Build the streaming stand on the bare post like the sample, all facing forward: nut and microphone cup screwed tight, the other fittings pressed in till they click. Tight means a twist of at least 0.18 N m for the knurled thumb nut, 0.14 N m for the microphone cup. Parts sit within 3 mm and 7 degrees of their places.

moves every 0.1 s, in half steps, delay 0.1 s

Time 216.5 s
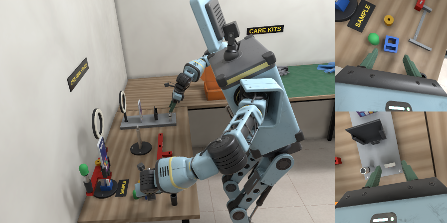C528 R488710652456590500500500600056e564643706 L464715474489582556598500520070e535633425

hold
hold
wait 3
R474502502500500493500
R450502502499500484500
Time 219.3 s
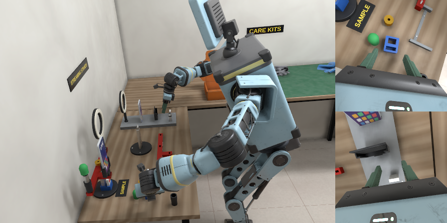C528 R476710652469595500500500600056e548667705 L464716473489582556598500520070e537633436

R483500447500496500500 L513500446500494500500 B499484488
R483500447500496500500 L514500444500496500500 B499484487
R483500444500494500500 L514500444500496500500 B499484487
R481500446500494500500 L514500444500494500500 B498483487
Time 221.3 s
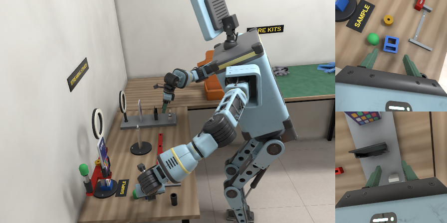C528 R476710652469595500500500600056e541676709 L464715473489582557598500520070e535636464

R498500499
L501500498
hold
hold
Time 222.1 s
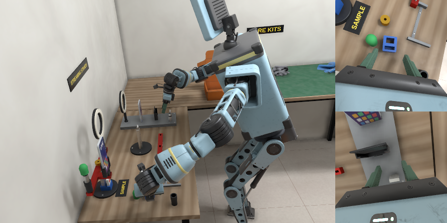C528 R476710651469595500500500600056e541675709 L465715473498582558600500504070e530636466

L521490505502562501500
L520490502500562500500
L520488499501562498500
L520488499501562498500
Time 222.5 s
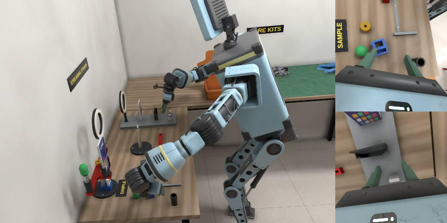C528 R476710651469595500500500600056e541675709 L470712474524581553591500459076e521638472

L520490499500562500500
L518490498500562500500
L518490498500560500500e481484514
L518490498500560500500
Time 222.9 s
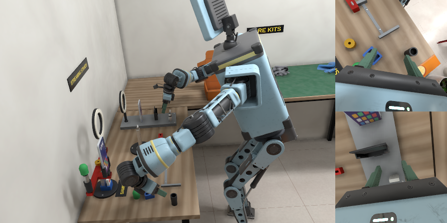C528 R476710651469595500500500600056e541675709 L474710473546581537562500422076e516636476

L517488497501562498500
L515490496499562497500
L514490497498562499500
L512490496500562500500
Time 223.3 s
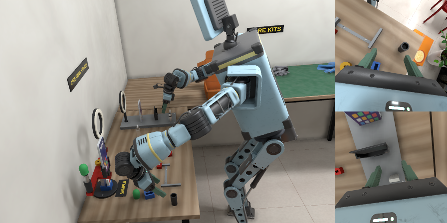C528 R476710651469595500500500600056e541675709 L478707473559580512520500402076e516633476

L512490496500562500500
L512490496498560499500
L508490498499560497500
L507492500501560498500
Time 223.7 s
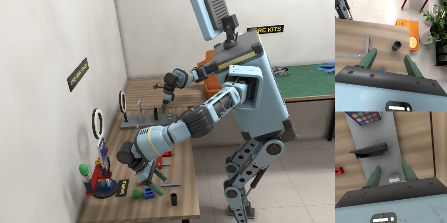C528 R476710651469595500500500600056e541675709 L480705472558580484474499404076e518630474

L506494502500562500500
L502496504498562499500e514486490
L497500508498560499500
L492504509500560500500
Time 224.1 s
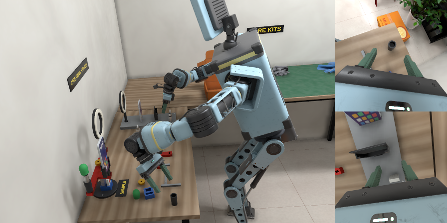C528 R476710651469595500500500600056e541675709 L481704472547579461437500422076e521629472

L488508506500560500500
L485510504498562499500
L482510505498562499500
L481512506500560500500
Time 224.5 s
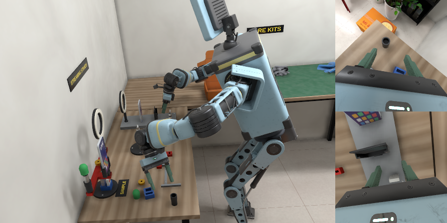C528 R476710651469595500500500600056e541676709 L478706474522578442406500465076e525629469

L481512506500560500500e532518481
L482512505500562500500
L483510508499562502500
L482510509499560502500
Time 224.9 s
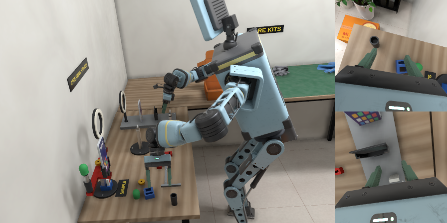C528 R476710651469595500500500600056e541676709 L473708475493578438401500511076e532632465

L483512510499560502500
L482512512499562502500
L482512512500562500500
L483514510500562500500
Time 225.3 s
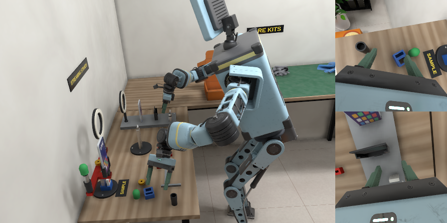C528 R476710651469595500500500600056e541676709 L469711478465577447416500555076e542634461

L485514511499562502500
L485512514499560502500
L487512513501560503500
L488512511501556503500
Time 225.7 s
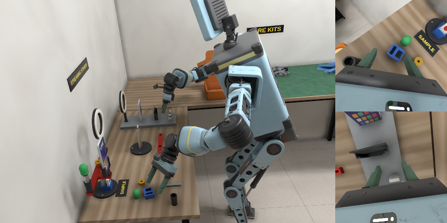C528 R476710651469595500500500600056e541676709 L466713481445577468450500586076e553635458

L493510507500544500500
L494506505500532500500
L498504503502518501500
hold
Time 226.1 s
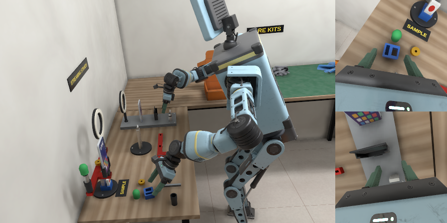C528 R476710651469595500500500600056e541676709 L465715482437577486478500598076e557635458

hold
hold
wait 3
L494516498498498499500
L486530495498498499483
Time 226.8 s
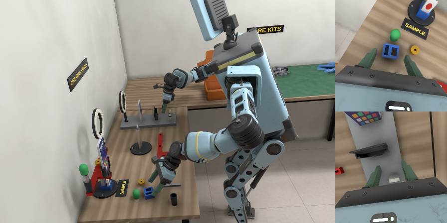C528 R476710651469595500500500600056e541676709 L465716482437576486479500598076e556635458

L486534495
L491526496
L497514498
hold
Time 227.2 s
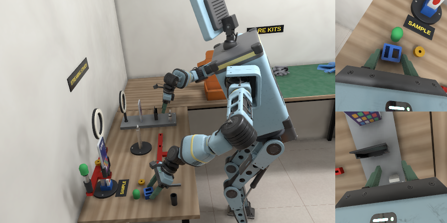C528 R476710651469595500500500600056e541676709 L462722481437577486478500598059e551635459

hold
L499500502500500500460
L500500500500500500460
L500500500500500500460
